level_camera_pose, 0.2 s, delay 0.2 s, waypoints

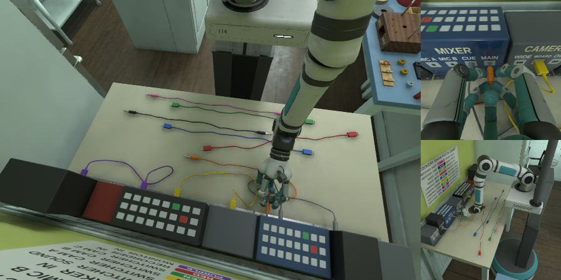R 150 675 77, -20 56 -80, -46 67 58, 23, tips 0 -28 146, 27 -9 147, 5 7 145, 12 -17 93, -9 -2 143. Base. Camera 735, -6 91 41, 100 7 0
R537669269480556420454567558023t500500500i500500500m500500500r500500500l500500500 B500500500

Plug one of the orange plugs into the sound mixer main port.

R536668264480556420454567558008i500500499m492491492l510503493
